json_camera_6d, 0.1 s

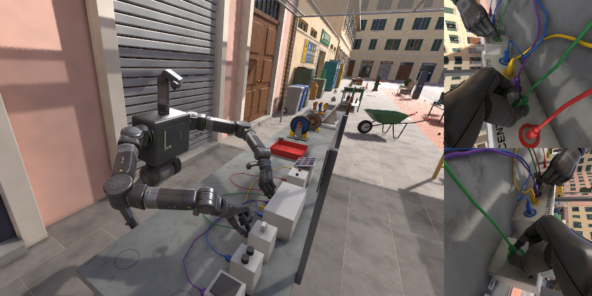R 94 320 809, 52 85 -3, 53 -29 79, 0, tips 16 37 124, 16 59 125, 7 45 63, -10 43 56, -22 42 51. L 245 235 1037, 51 86 -1, 52 -29 81, 0, tips 16 -37 124, 17 -58 126, 7 -45 63, -10 -43 56, -22 -42 51. Base. Camera 653, 5 -92 -38
{"right": {"position": [0.094, 0.320, 0.809], "rotation": [-0.668, 0.430, 0.607, 0.533, -0.294, 0.794], "gripper": 0.000, "thumb": [0.016, 0.037, 0.124], "index": [0.016, 0.059, 0.125], "middle": [0.007, 0.045, 0.063], "ring": [-0.010, 0.043, 0.056], "little": [-0.022, 0.042, 0.051]}, "left": {"position": [0.245, 0.235, 1.037], "rotation": [-0.691, 0.413, 0.593, 0.515, -0.294, 0.805], "gripper": 0.000, "thumb": [0.016, -0.037, 0.124], "index": [0.017, -0.058, 0.126], "middle": [0.007, -0.045, 0.063], "ring": [-0.010, -0.043, 0.056], "little": [-0.022, -0.042, 0.051]}, "base": [0.000, 0.000, 0.000]}

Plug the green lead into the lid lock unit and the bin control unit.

{"right": {"position": [0.096, 0.322, 0.809], "rotation": [-0.668, 0.430, 0.608, 0.534, -0.293, 0.793], "gripper": 0.000, "thumb": [0.019, 0.066, 0.111], "index": [0.022, 0.031, 0.112], "middle": [0.007, 0.045, 0.063], "ring": [-0.010, 0.043, 0.056], "little": [-0.021, 0.042, 0.051]}, "left": {"position": [0.248, 0.236, 1.036], "rotation": [-0.691, 0.414, 0.593, 0.514, -0.296, 0.805], "gripper": 0.000, "thumb": [0.018, -0.065, 0.111], "index": [0.021, -0.031, 0.113], "middle": [0.007, -0.045, 0.063], "ring": [-0.011, -0.043, 0.056], "little": [-0.022, -0.042, 0.051]}, "base": [0.000, 0.000, 0.000]}
